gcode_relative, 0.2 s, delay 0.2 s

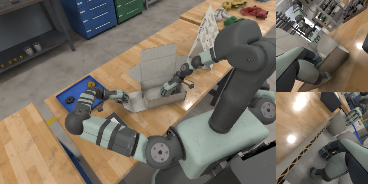R 441 -38 14, 1 0 -100, 11 99 0, 37, tips 12 18 104, 18 68 105, 3 67 105, -11 68 102. L 475 235 45, -3 -39 -92, 10 92 -39, 14, tips 13 -26 105, 18 -52 106, 3 -52 105, -10 -51 103. Base. Camera -117 311 814, 62 -17 -76, -34 -94 -7

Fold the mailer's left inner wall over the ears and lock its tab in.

T1 G91 G1 X0.0 Y0.0 Z0.0 A0.0 B0.0 C0.0 S41.7
T2 G91 G1 X0.0 Y0.0 Z0.0 A0.0 B0.0 C0.0 S0.0
T2 M100 (thumb) 0.1 -2.9 0.0
T2 M100 (index) 0.0 4.5 0.2
T2 M100 (middle) 0.0 3.0 0.1
T2 M100 (ring) 0.0 1.9 0.0
